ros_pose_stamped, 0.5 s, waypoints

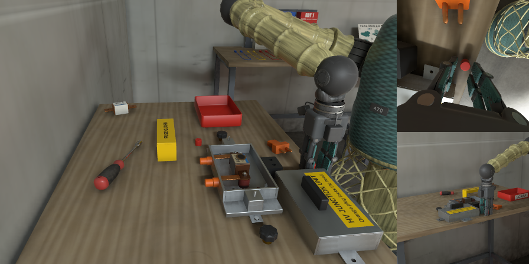R 579 106 21, 0 0 -100, -95 32 0, 33. Base. Camera 1116 522 409, -40 -80 -44, -90 44 2
pose: {position: {x: 0.5786, y: 0.1061, z: 0.0210}, orientation: {x: 0.583, y: -0.813, z: -0.003, w: 0.000}}
gripper: {position: 0.0332}
base: {forward: 0.0000, left: 0.0000, turn_left: 0.000}

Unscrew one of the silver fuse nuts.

pose: {position: {x: 0.6008, y: 0.1060, z: 0.0625}, orientation: {x: 0.583, y: -0.812, z: -0.002, w: 0.000}}
gripper: {position: 0.0330}
base: {forward: 0.0001, left: 0.0000, turn_left: 0.000}
